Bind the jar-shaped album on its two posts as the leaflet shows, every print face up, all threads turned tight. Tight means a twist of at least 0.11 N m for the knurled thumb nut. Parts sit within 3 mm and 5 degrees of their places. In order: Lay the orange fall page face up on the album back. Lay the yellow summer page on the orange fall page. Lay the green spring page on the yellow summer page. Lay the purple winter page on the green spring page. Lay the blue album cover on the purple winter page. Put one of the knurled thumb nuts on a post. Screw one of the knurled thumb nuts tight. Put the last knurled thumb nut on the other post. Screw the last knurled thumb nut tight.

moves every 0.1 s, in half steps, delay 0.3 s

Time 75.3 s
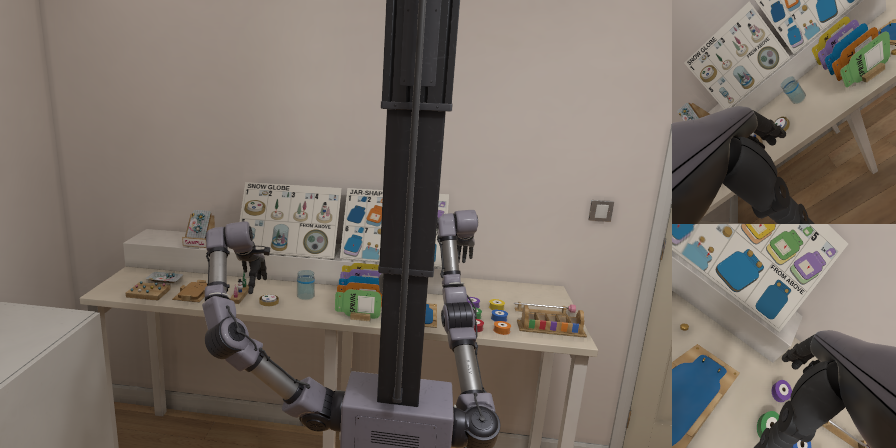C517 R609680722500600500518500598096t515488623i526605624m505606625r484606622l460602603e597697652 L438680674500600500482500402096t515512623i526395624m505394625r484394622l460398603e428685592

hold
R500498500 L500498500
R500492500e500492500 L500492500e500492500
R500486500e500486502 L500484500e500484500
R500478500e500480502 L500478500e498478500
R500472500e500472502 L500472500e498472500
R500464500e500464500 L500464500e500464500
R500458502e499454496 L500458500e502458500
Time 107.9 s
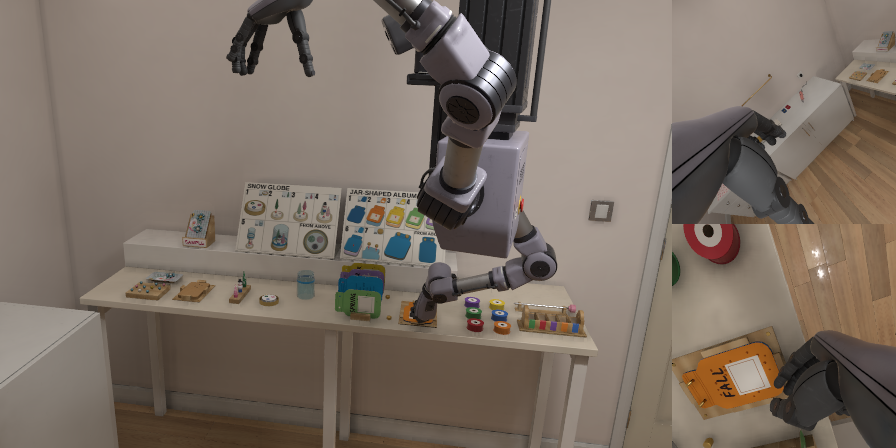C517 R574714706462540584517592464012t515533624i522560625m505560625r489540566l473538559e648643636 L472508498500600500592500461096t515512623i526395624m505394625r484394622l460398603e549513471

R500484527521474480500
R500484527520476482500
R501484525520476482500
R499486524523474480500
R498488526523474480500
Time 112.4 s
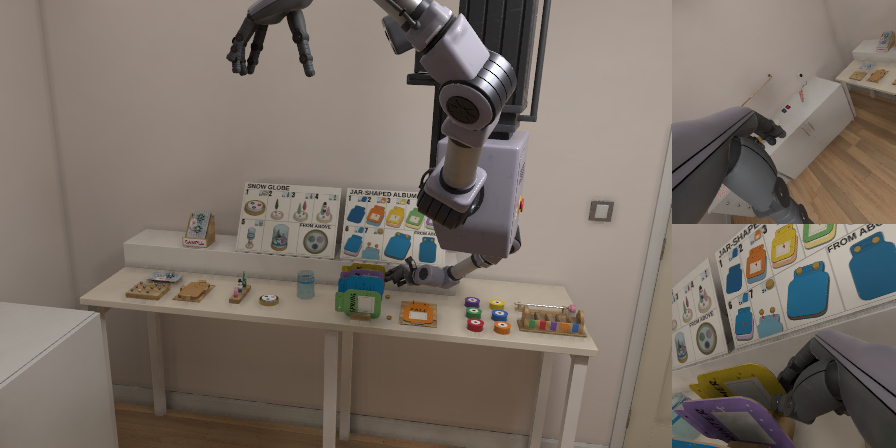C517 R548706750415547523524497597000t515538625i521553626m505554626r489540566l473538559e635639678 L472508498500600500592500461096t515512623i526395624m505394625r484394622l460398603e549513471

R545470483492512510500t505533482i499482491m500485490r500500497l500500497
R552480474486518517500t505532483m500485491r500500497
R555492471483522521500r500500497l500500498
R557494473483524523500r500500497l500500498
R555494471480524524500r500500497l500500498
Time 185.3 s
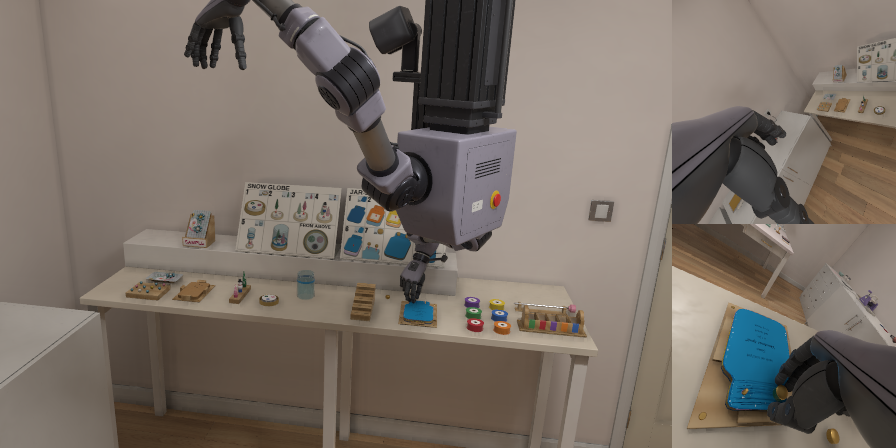C517 R578723746500600501448501415022t515528625i522565625m505566625r489540566l473537559e616643698 L438508564500600500573500432096t515512623i526395624m505394625r484394622l460398603e502513511

R498500500498478498500m500499500
hold
hold
R500498500500502498500t500501500i500499500m500499500
R500498500500506500500t500505500i500495500m500496500
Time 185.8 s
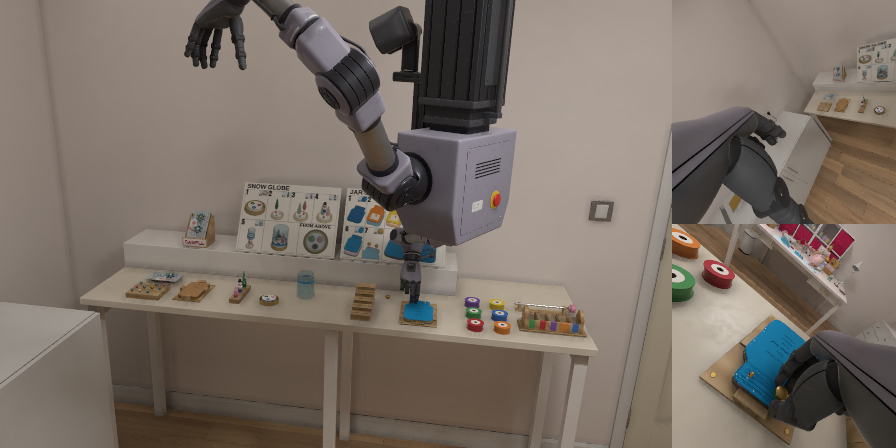C517 R578723746500600500489500401018t515531625i522564625m505564625r489540566l473537559e598640702 L438508564500600500573500432096t515512623i526395624m505394625r484394622l460398603e502513511

R500500500500518500500m500495500
R502500500500532500500t500504499i500498499m500498499
R502500500500554500500t501514495i499493497m500494497r500500498l500500498
R502500500502574500500t503524490i499489496m500490495r500500497
R500500498502592500500i499489496m500489495l500500497
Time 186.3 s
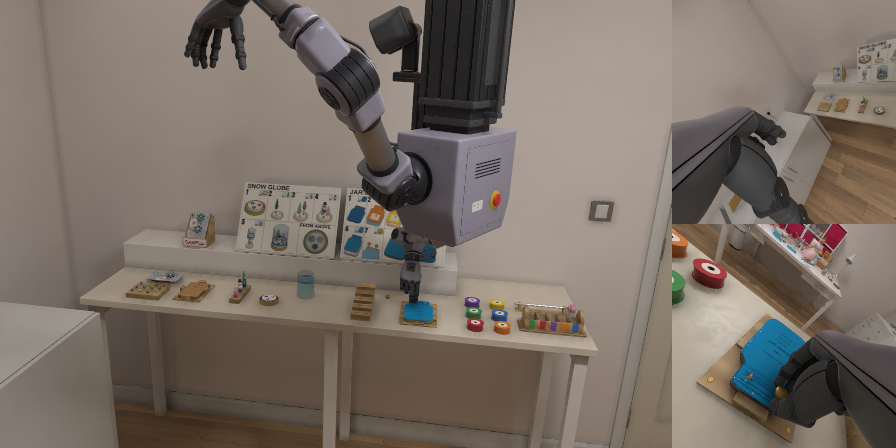C517 R578723745501600500480500402013t515533625i522561626m505560626r489540566l473537559e599641702 L438508564500600500573500432096t515512623i526395624m505394625r484394622l460398603e502513511

R500500498502604502500t504523490i499488496m500488495r500500497
R500500498500608502500r500500497l500500498
R498500498500606502500l500500498
R498500500502610502500t504521491m500489495r500500497l500500498
R498500500503610503500
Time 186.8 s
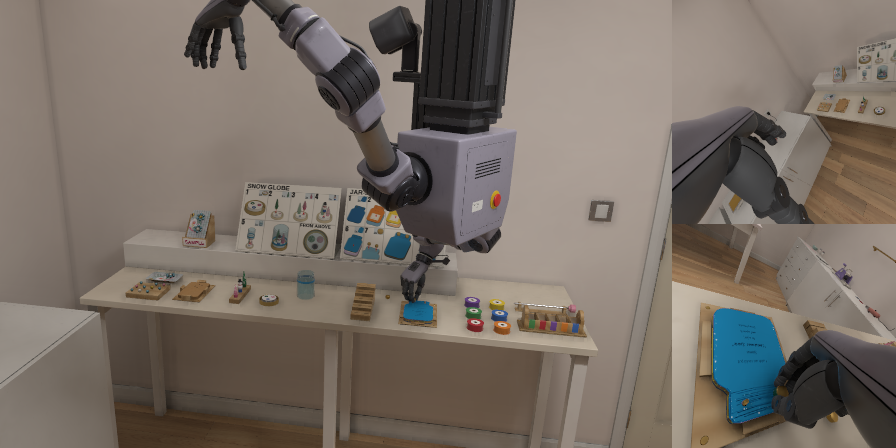C517 R578723745502600500417502444008t514537623i522560625m505560625r489540562l473537556e623644695 L438508564500600500573500432096t515512623i526395624m505394625r484394622l460398603e502513511

R498500500503604503500t503519492i499490496m500491495r500501497l500501498
R498500500503598503500t503517493m500492496l500501498
R498500502504596501500i499491497m500493497l500501498
R498498502504596501500t503519493i499490497m500492497r500501499
R498498502504602499500t503521492i499489496m500492496l500501499
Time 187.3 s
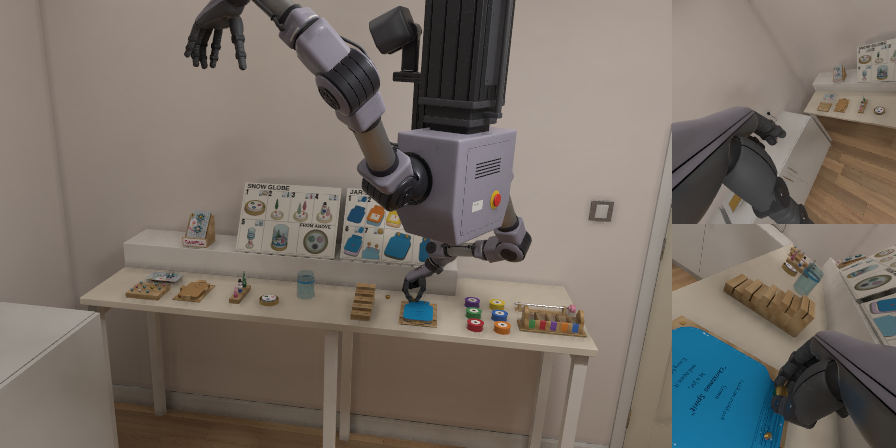C517 R578723745501600499408502538008t515537623i522560625m505559624r488541558l473538553e643645678 L438508564500600500573500432096t515512623i526395624m505394625r484394622l460398603e502513511

R497500503502604498500m500491496r500501499
R497500503502608498500t503520492r500501499l500501499
R499500506502608498500i499490496m500492496l500501499
R499500506503608497500i499491497
R499498506503608497500
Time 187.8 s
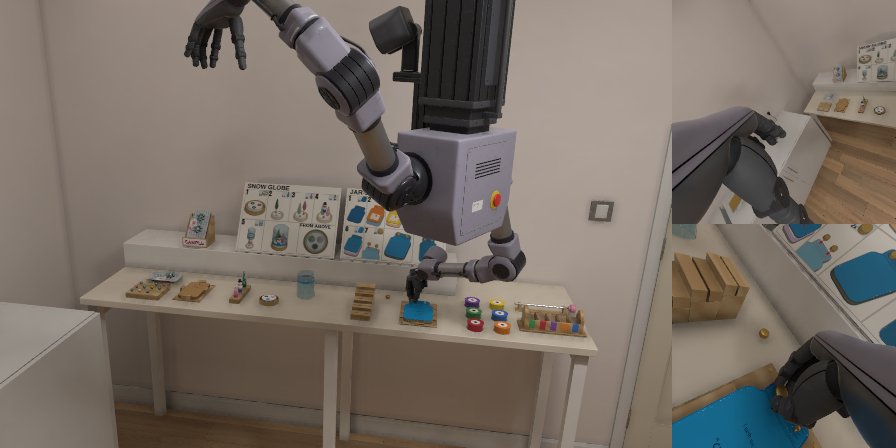C517 R577723745500600498476502597008t515536624i522560625m505558624r488542556l472539552e633654659 L438508564500600500573500432096t515512623i526395624m505394625r484394622l460398603e502513511

R499498504503610497500
R501498504501608496500
R501498504500608498500
R503498505500608498500
R503498505498604498500
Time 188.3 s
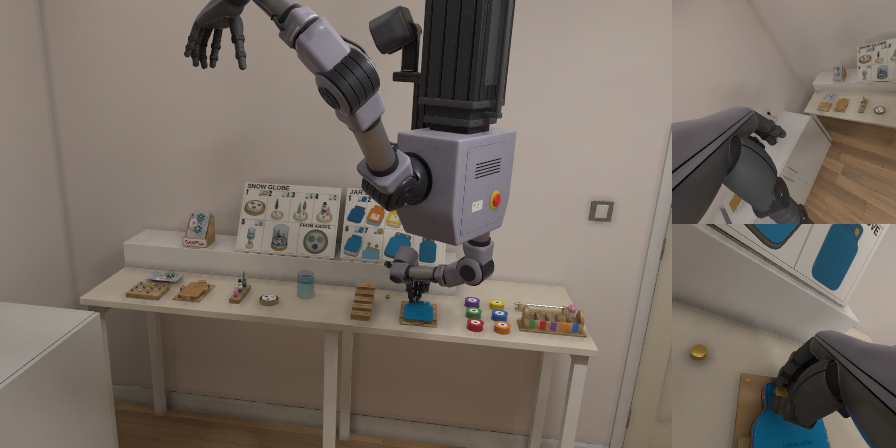C517 R577723745499600500569501573008t515536624i522559624m505558624r488543556l472540551e609658660 L438508564500600500573500432096t515512623i526395624m505394625r484394622l460398603e502513511

R503498505498598498500
R503498503498582498500
R503498503498562498500
R503496503498540498500t502511497i500495499m500496499
Rt500499500i500499500m500499500
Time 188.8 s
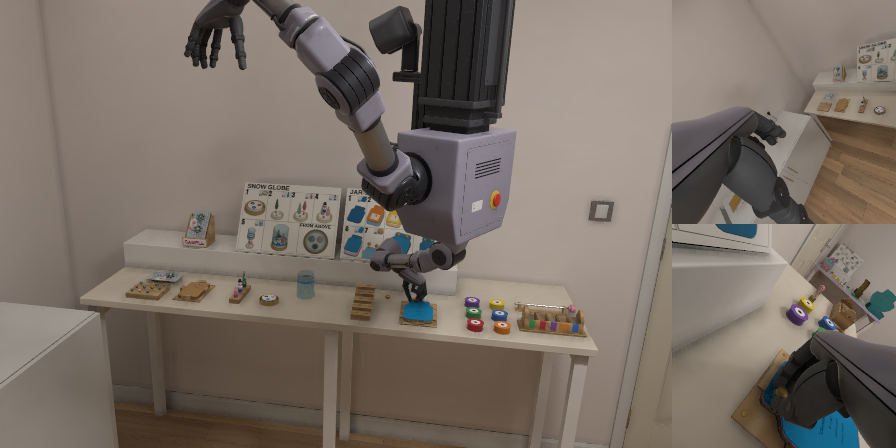C517 R577723746499600501599501488008t515536624i522559624m505559624r488543556l472540551e591653678 L438508564500600500573500432096t515512623i526395624m505394625r484394622l460398603e502513511

R502496502498494500500i500501500m500500499
R502496502500478500500m500501500
R500496502500460500500t501500500i500501500
R500498500500438500500i500501500m500501500
R498500500500416500500t500498500i500503500m500502499
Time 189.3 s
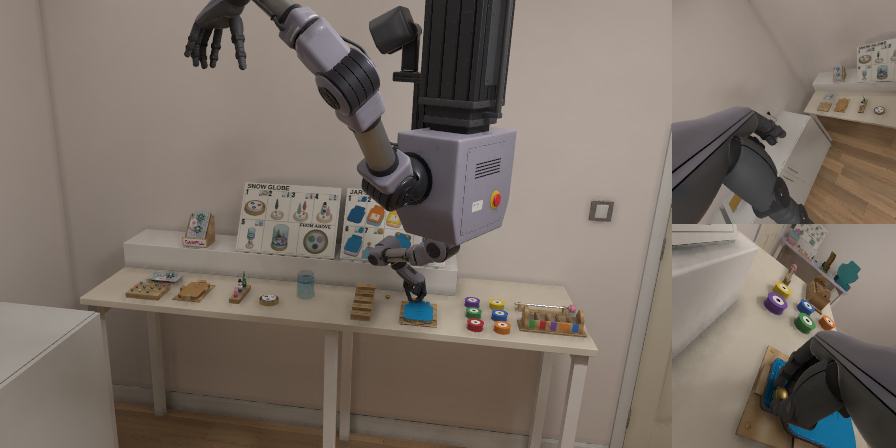C517 R577723746500600500595500469012t514533624i522560625m505560624r488543556l472540551e587649685 L438508564500600500573500432096t515512623i526395624m505394625r484394622l460398603e502513511

R498500498500402500500i500502500m500502499
R498500498500396500500t499498499
R500500498500390500500t500498499r500499502l500499502
R500500498502392500500t500498500i500501500m500501501r500499505l500499504
R500500498502392502500i500502500m500501501r500499506l500499504
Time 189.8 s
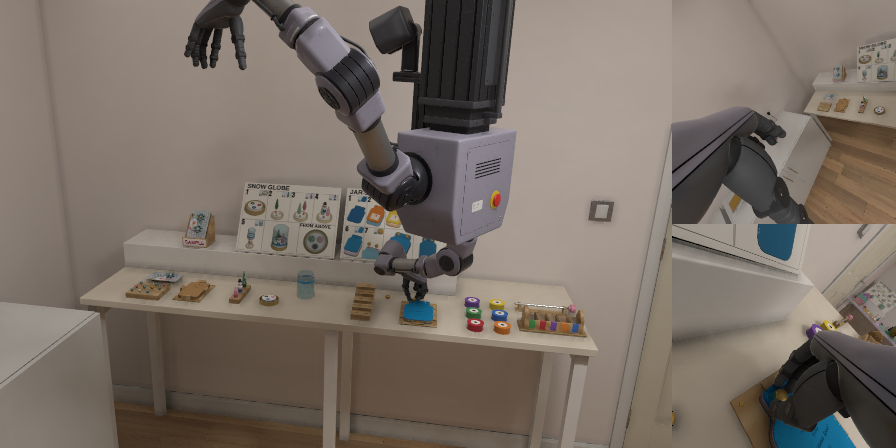C517 R577722746500600499593500538017t515531624i522563625m505563624r488543556l472540551e595655672 L438508564500600500573500432096t515512623i526395624m505394625r484394622l460398603e502513511

R500500498500392502500t500499501m500501501r500499505l500499505
R502500498500390502500r500499505l500499504
R500500498502390502500m500501500r500499504l500499504
R502500498500392502500r500499503
R502500500499394504500
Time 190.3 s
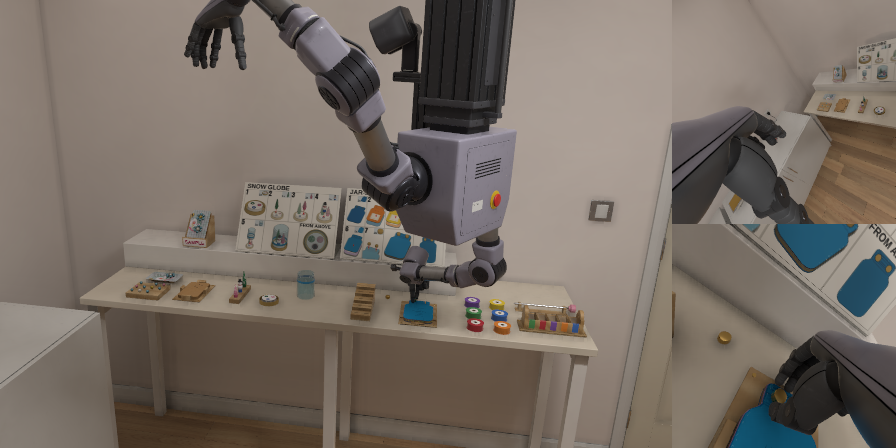C517 R577722745501600499517501599021t514529624i522565625m505564625r489541562l473539556e618657657 L438508564500600500573500432096t515512623i526395624m505394625r484394622l460398603e502513511

R502498502499400504500
R502498500498400502500
R500500500498400502500
R502500502498402502500
R500498500495398503500
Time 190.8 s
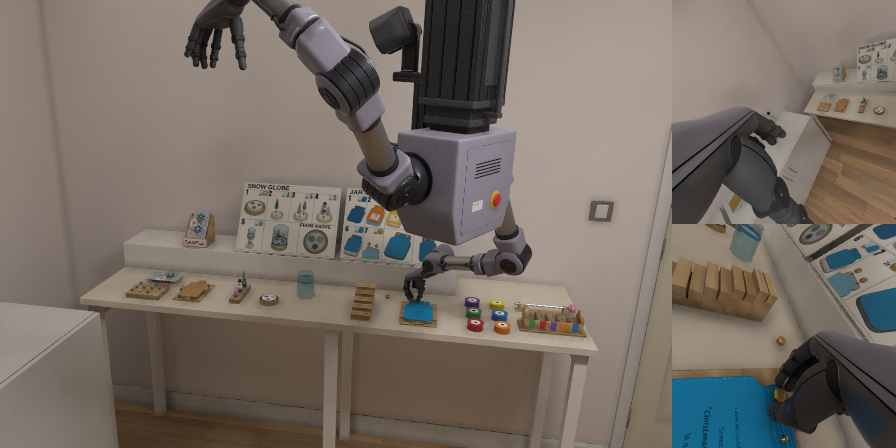C517 R577723745502600501428501569021t514529624i522565625m505565625r489540566l473538559e639650664 L438508564500600500573500432096t515512623i526395624m505394625r484394622l460398603e502513511

R500496502495394503500
R500496502496392501500
R500496502496390501500
R498498502496390501500
R498498502496392499500
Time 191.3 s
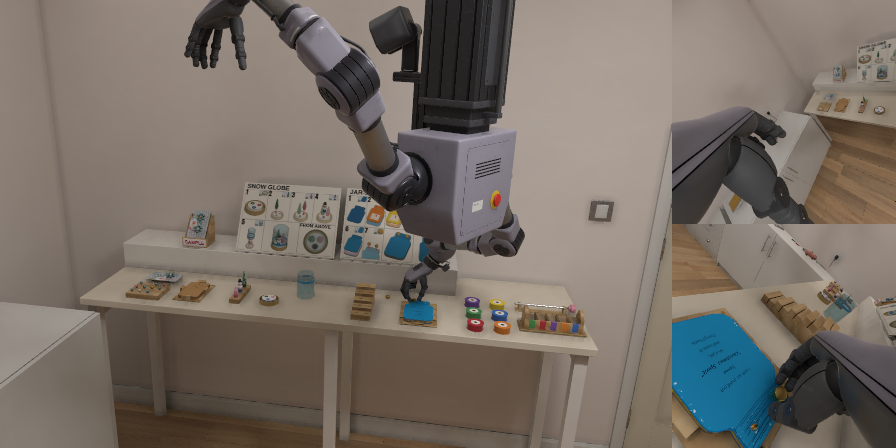C517 R578723745501600502402501481021t514529624i522565625m505565625r489540566l473538559e639643685 L438508564500600500573500432096t515512623i526395624m505394625r484394622l460398603e502513511

R498498500497402497500
R498500500497412497500t500501500m500499500
R498500500497428497500t501504499
R496500499498450498500t501510498i500497500m500496499r500500498l500500499
R498500498498474498500t501500500i500501500m500501500r500500501l500500501
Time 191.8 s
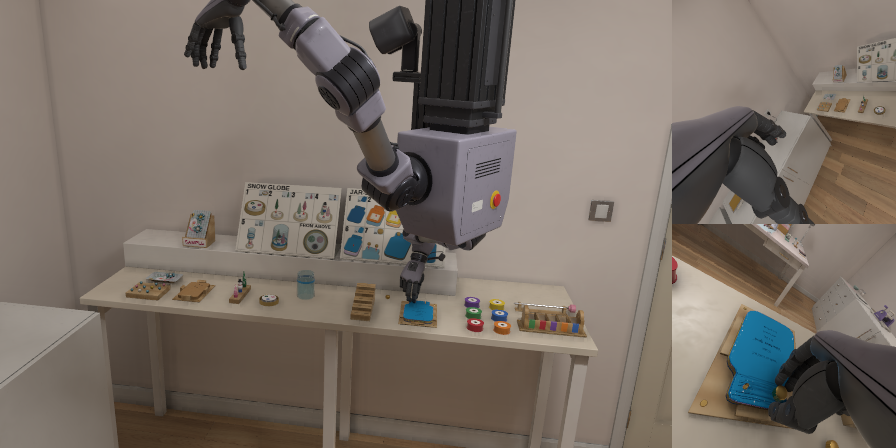C517 R578723746500600501459501409021t515529624i522565625m505565625r489540566l473538559e611643699 L438508564500600500573500432096t515512623i526395624m505394625r484394622l460398603e502513511

Rt500505499i500498500m500498499r500500499l500500499
Rt500495501i500500501m500500501r500500501l500500501
Rt500497501
hold
R500500500500502500500i500496499m500496500
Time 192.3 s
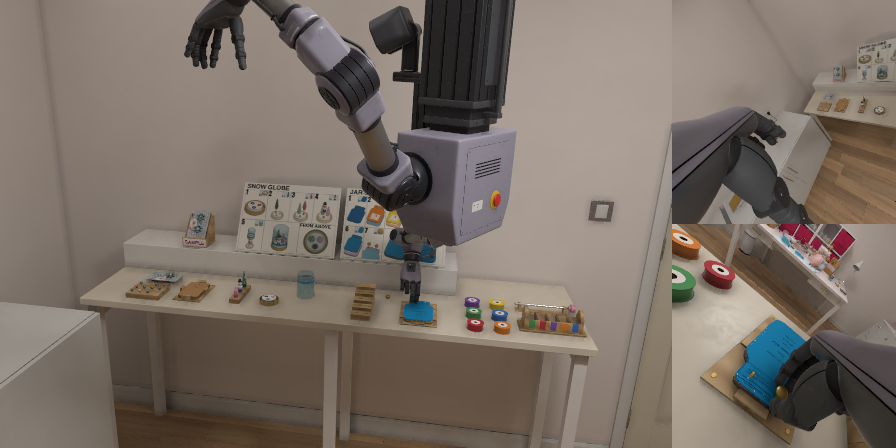C517 R578723746500600500489500401015t515534623i522564625m505563624r489540565l473538559e598640702 L438508564500600500573500432096t515512623i526395624m505394625r484394622l460398603e502513511

R500500500500506500500t500507498i500495498m500496498
R500500500500518500500t502521493i499489496m500491496r500501498l500500498
R500498500500534500500t503531486i499485494m500487493r500500497
R502500500500556500500t504531486i499484494m500486493l500500497
R502500500500574500500t504529487i499484494m500485493r500500497
R502500498502594500500r500500497l500500498
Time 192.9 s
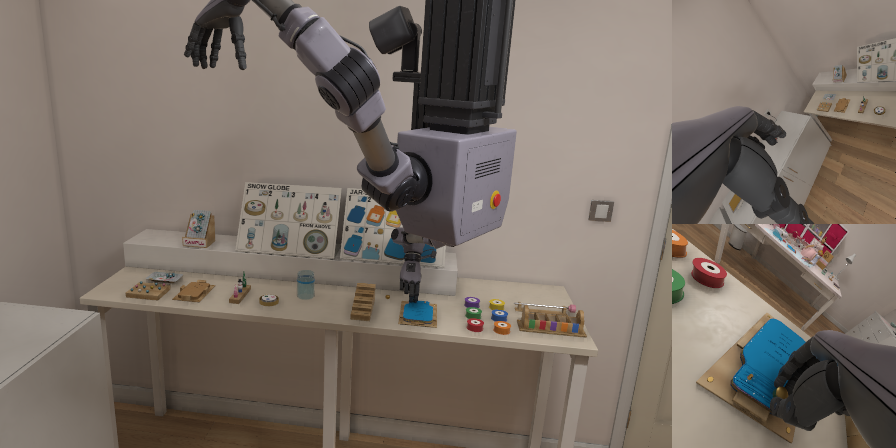C517 R577723745501600500479500402010t515535623i522560624m505560624r489540565l473538559e599641702 L438508564500600500573500432096t515512623i526395624m505394625r484394622l460398603e502513511

R500500498502604502500t505527487m500486493l500500498
R500500498502608502500t505526488i499485494m500487494r500500497l500500498
R498498500502608502500t505524490i499487495m500489495l500500498
R498498500502610502500t505521491i499488495r500501497l500501498
R498500500502608502500t504520492i499488496m500490496l500501498
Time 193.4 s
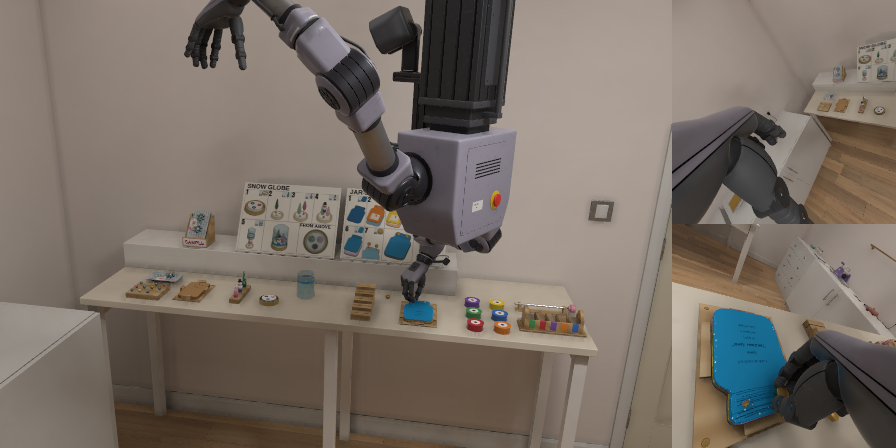C517 R578723745502600500416502446008t514537623i522559624m505559624r489540560l473538555e623644695 L438508564500600500573500432096t515512623i526395624m505394625r484394622l460398603e502513511

R498500502503604503500t504519492i499489496m500491496r500501498l500501498
R498498502503596503500t503518493m500492496r500501499l500501498
R498498502504592501500t503517493i499489496r500501499
R498500502504596501500r500502499l500501499
R497500503504600501500
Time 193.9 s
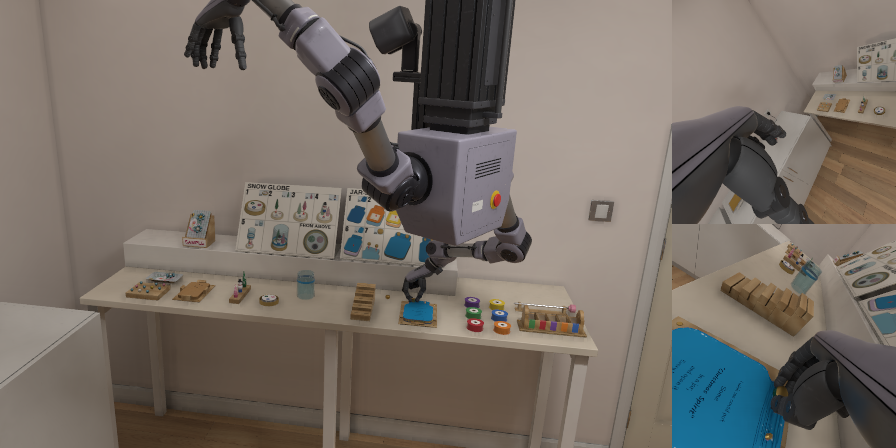C517 R578723745501600499408502539008t515536623i522560625m505559624r488541557l473539552e643645677 L438508564500600500573500432096t515512623i526395624m505394625r484394622l460398603e502513511

R497498503502604498500t503521492i499488496
R497498503502604498500t503522491i499488495m500491496
R497500503502608498500t503523491
R499500504503610497500
R499498504503610497500
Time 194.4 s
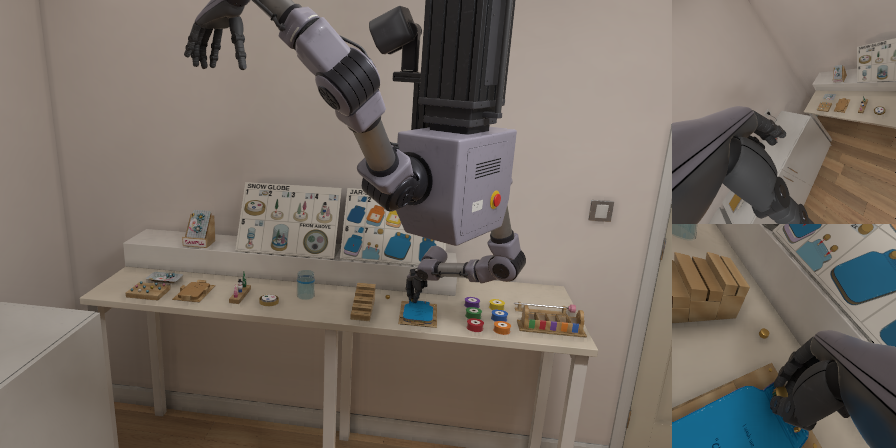C517 R577723745500600498475502597008t516535623i522559625m505558624r488543556l472540551e633654660 L438508564500600500573500432096t515512623i526395624m505394625r484394622l460398603e502513511

R499498504503608497500
R501498504500608498500
R501498504500610498500
R501498504500608498500
R501498504498602498500
